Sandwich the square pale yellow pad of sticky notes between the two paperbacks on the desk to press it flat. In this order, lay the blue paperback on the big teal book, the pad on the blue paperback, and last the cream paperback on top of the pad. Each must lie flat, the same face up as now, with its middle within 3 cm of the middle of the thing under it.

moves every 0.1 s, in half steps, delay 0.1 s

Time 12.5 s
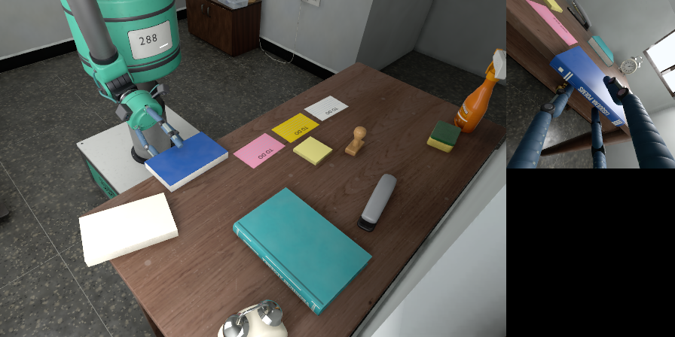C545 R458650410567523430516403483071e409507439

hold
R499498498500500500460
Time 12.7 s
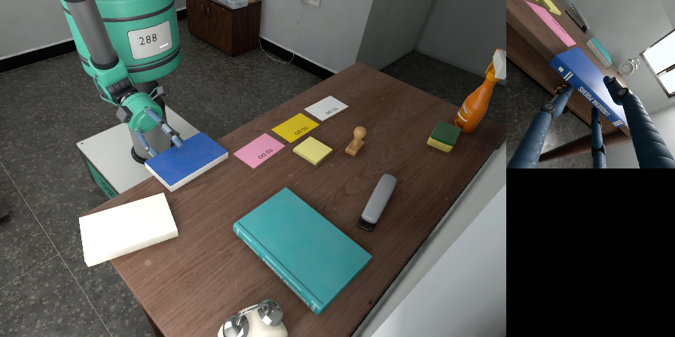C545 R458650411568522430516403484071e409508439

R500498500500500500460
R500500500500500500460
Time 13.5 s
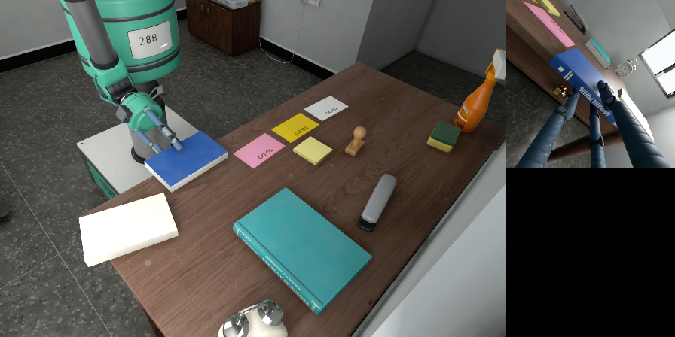C545 R458647410568521430515402485039e409506439

R511432491506500506490
R525430480510500508466
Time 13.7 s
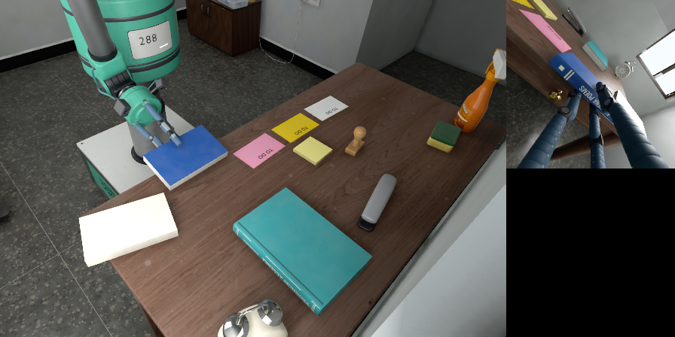C545 R458641410567524430517403483034e410497441

R543430459515500512500
R556436446518500517500
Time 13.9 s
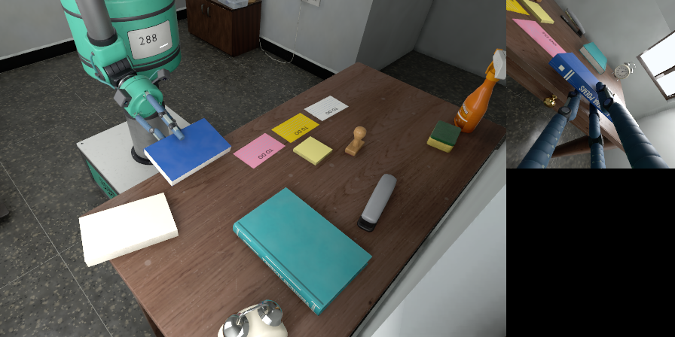C545 R462634406566531431521405478034e415484445

R567448437514500515500e562394551
R574464433510500508500
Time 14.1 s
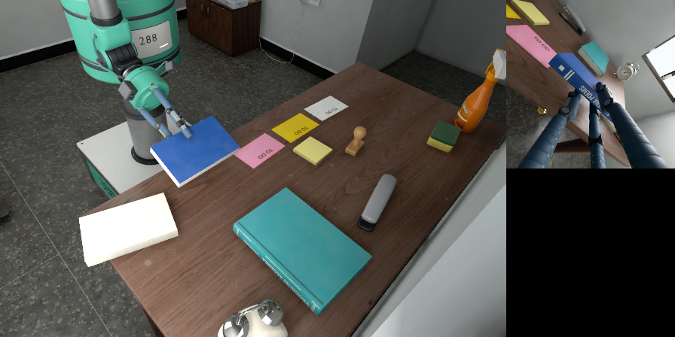C545 R469628400563539433527408472033e422471451

R578478428506500506500
R580486425506502506500
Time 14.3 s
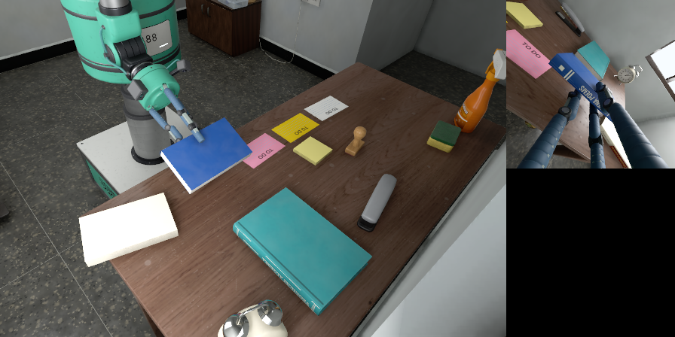C545 R478626392562542434529409469033e428467453

R581490426503502505500
R581490426503502505500
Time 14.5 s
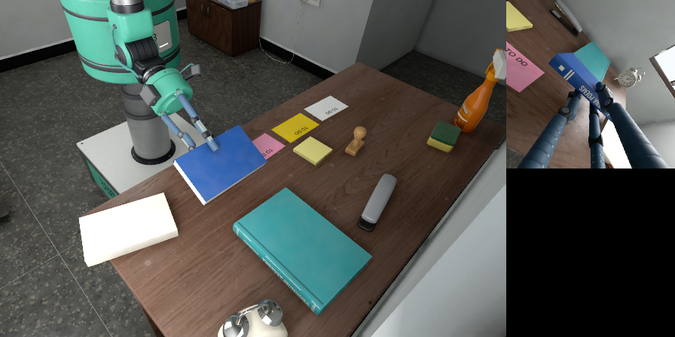C545 R486625384561545434531411467033e434466453

R580492425505500504500
R580490425505500504500
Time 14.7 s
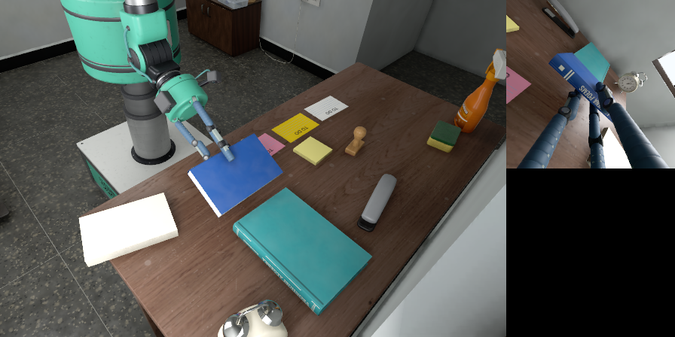C545 R495624376560547435532412466033e438465452

R580490425505502504500
R579490426503502505500
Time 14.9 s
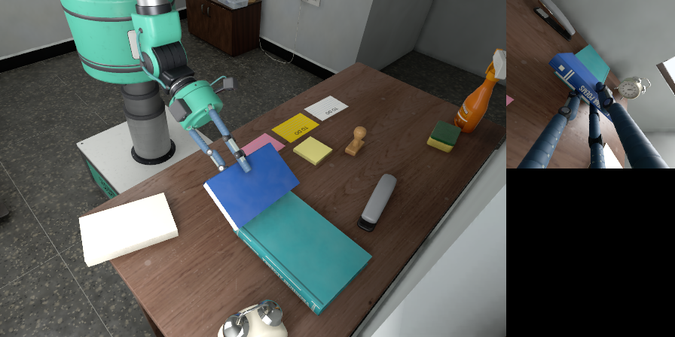C545 R504624368558549436533413464033e443466451

R580490425503502505500
R579492426502502503500
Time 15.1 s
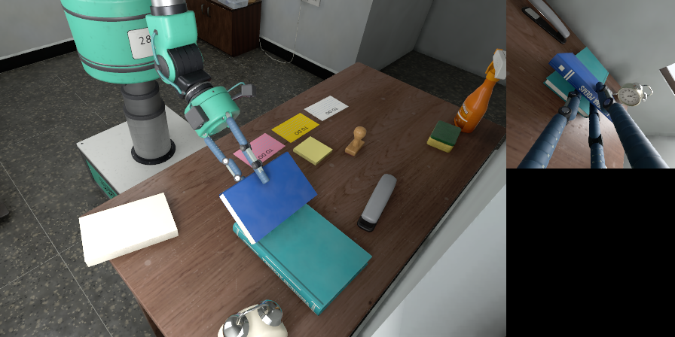C545 R512623360557552436535414462033e447466450

R572490434502500503500
R561492443504500502500
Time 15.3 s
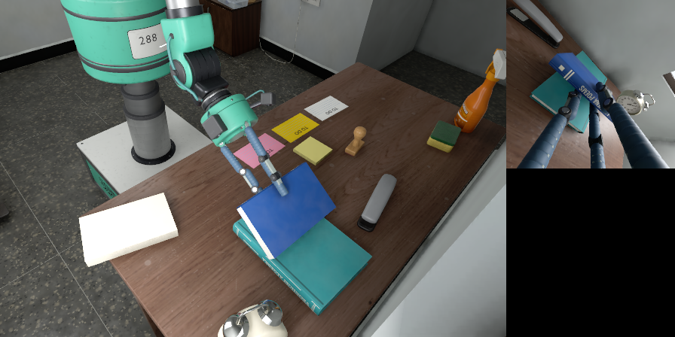C545 R520622353556553437536415461033e451468448

R542494458
R525496475
